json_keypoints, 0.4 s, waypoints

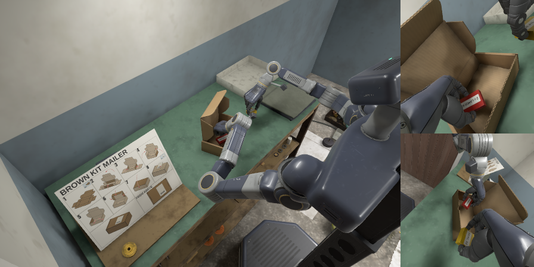R 555 -146 973, 0 0 -100, 4 100 0, 22, tips 15 21 124, 15 70 125, 7 45 62, -10 43 55, -22 42 51. L 549 48 907, -1 0 -100, -100 4 1, 22, tips 14 -21 124, 15 -71 125, 7 -45 63, -10 -43 56, -22 -42 51. Base. Camera -35 639 1840, 54 -40 -74, -61 -79 -1
{"right": {"points": [555.2, -146.6, 1093.4, 554.3, -167.2, 973.4, 556.0, -125.4, 973.5], "thumb": [14.6, 20.6, 124.4], "index": [14.9, 70.2, 125.2], "middle": [6.8, 44.7, 62.4], "ring": [-10.0, 42.5, 55.5], "little": [-21.9, 41.6, 50.6]}, "left": {"points": [550.1, 48.4, 1026.5, 528.0, 49.0, 906.7, 570.0, 47.3, 906.3], "thumb": [14.1, -21.2, 124.4], "index": [15.1, -71.3, 125.4], "middle": [6.7, -45.2, 62.5], "ring": [-10.3, -43.1, 56.1], "little": [-22.0, -41.8, 50.6]}, "base": [0.0, 0.0, 0.000]}

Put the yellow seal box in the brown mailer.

{"right": {"points": [554.7, -147.2, 1093.8, 554.1, -160.5, 973.7, 555.2, -133.2, 973.8], "thumb": [15.3, 33.1, 122.3], "index": [16.6, 58.7, 123.4], "middle": [6.8, 44.8, 62.3], "ring": [-10.5, 42.1, 55.7], "little": [-21.5, 41.7, 50.5]}, "left": {"points": [548.9, 48.1, 974.3, 535.0, 48.4, 854.3, 561.6, 47.3, 854.2], "thumb": [14.5, -32.1, 122.5], "index": [17.0, -60.1, 122.5], "middle": [6.7, -44.4, 63.1], "ring": [-10.7, -42.6, 55.8], "little": [-21.6, -41.8, 50.6]}, "base": [-0.1, -0.1, 0.000]}
